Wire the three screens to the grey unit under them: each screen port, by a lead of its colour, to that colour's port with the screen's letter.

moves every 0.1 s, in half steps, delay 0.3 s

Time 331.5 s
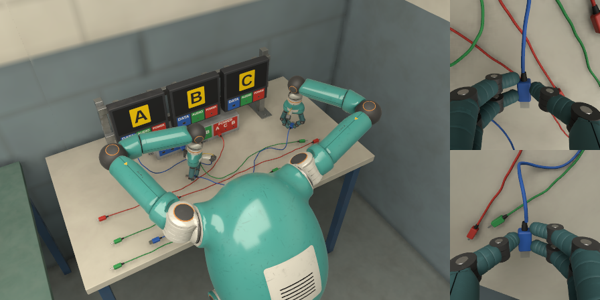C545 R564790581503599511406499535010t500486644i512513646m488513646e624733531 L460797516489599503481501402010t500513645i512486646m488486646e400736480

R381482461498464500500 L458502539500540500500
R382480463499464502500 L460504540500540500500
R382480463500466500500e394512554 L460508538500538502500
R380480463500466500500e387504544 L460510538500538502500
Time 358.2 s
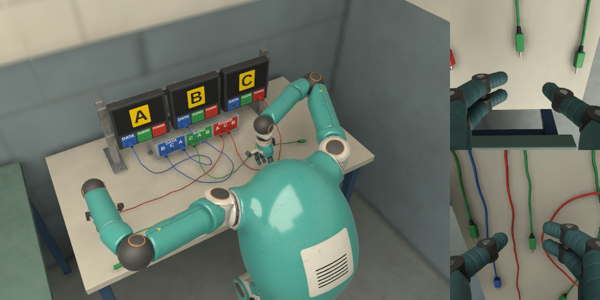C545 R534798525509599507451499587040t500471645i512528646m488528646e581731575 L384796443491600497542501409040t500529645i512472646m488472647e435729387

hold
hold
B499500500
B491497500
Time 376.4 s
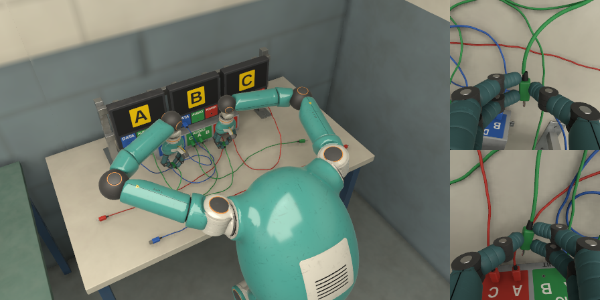C545 R491800563494599511412500452008t500490644i512517646m488513647e569744567 L445779516492599508423499437008t500512645i512488646m488488646e410731449

R483518514t500513494i500492498m500487495 L518492522
R495506505t500511495i500493498m500488496
Rm500488495
hold
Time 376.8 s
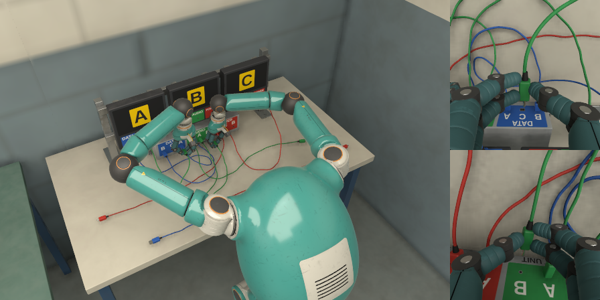C545 R482806570492599509426500433007t500490644i512517645m488513647e562748565 L454775529494599510411499454008t500512645i512488646m488488646e414730463

hold
R493498512498498500500
R485498522
R483498525498498500500e486496493
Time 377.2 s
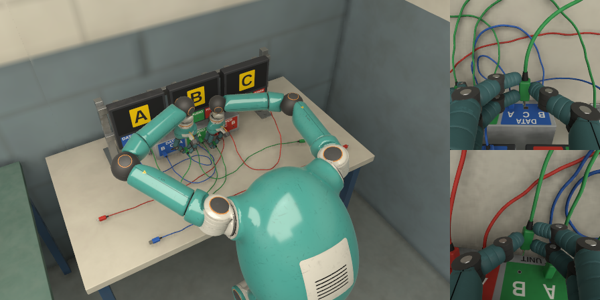C545 R481806571492599510426501433008t500490644i512517646m488513647e561749565 L455775530494599510411499454008t500512645i512488646m488488646e415730464

R485498524e486494493
R489500521
R492502516
R493500514
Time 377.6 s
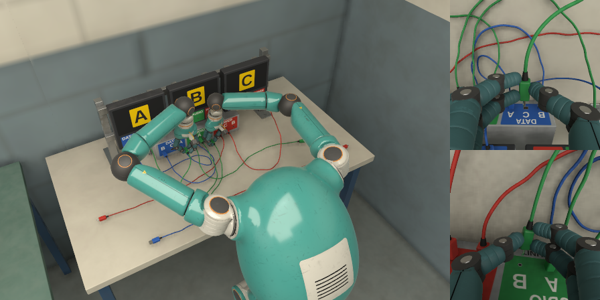C545 R479806575491599508427499432008t500490644i512517646m488513647e559749564 L455775530494599510411499454008t500512645i512488646m488488646e415730464

R495500514
hold
R499500504t500513494i500492497
Rt500515493i500490497m500486494
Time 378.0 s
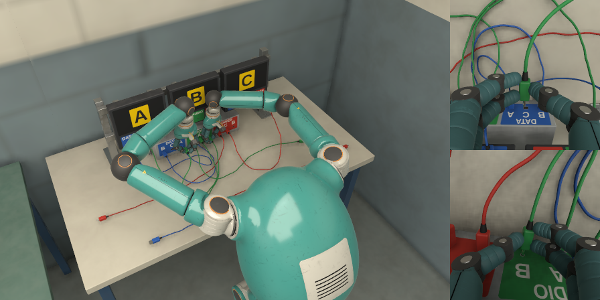C545 R477806579492599508427499432008t500490644i512517646m488513647e556749563 L455775530494599510411499454008t500512645i512488646m488488646e415730464

Rt500517491i500489496m500484493
Rt500521488i500485494m500480491
R496502509t500529480i500477489m500473485
R494502516t500530480i500476489m500472485
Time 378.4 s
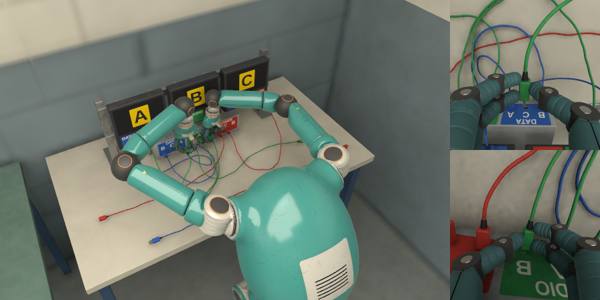C545 R476806580492599508427499432007t500490644i512517646m488513647e555749563 L455775530494599510411499454008t500512645i512488646m488488646e415730464

R495504520t500530479i500475488m500471484
R494504524t500529480
R494504524
R494504524502502501500
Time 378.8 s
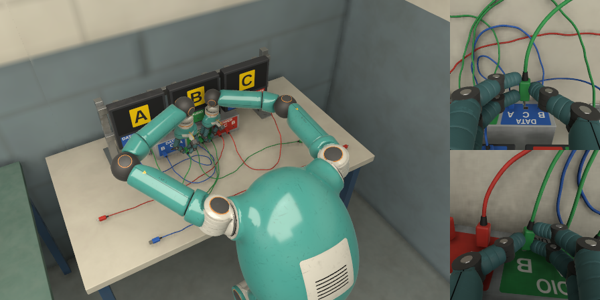C545 R476806581492599508427499432006t500492643i512517645m488513647e554749562 L455775529494599510411499454008t500512645i512488646m488488646e415730464

R494504524
hold
hold
R496502515t500516492i500486495m500484494
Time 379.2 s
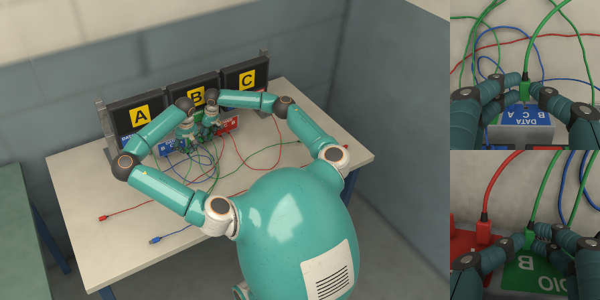C545 R475806582492599508427499431006t500492643i512517645m488513647e553750562 L455775529494599510411499454008t500512645i512488646m488488646e415730464

R498500507t500499500i500499500m500499500
R499500502t500499500i500501500m500501500
R500496500t500498500i500502500m500502500
R506478490t500497500i500503500m500503500
R515458476500502500500t500490500i500508500m500509499
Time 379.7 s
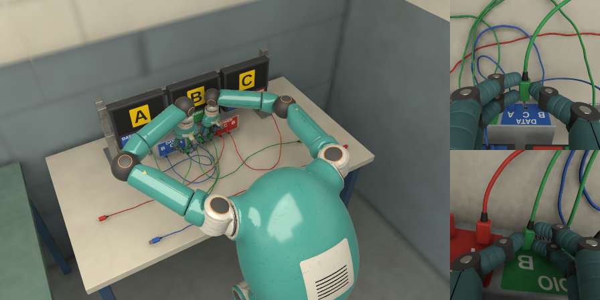C545 R475806582491599508427499432009t500490643i512518646m488514647e554750562 L455775530494599510411499454008t500512645i512488646m488488646e415730464

R534450446500514500500t500484501i500511500m500513499e540464513
R553448421500528500500t500486502i500508501m500511500 L502500501
R563448411500538500500t500490501i500502500m500506500 L512500507m500511495
R569448409498544499500t500495501 L522500515
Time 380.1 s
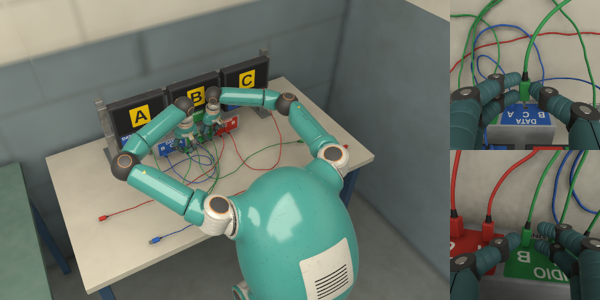C545 R478800578491599509425499434020t500484643i512524646m488520647e556747563 L455775530494599510411499454008t500512645i512488646m488488646e415730464

R584456422498546499500i500499500e558464509 L530498522
R601466441498546500500e574464507 L536498528
R617484472498548499500 L543498535e527492543
R624498503498548499500 L547498540
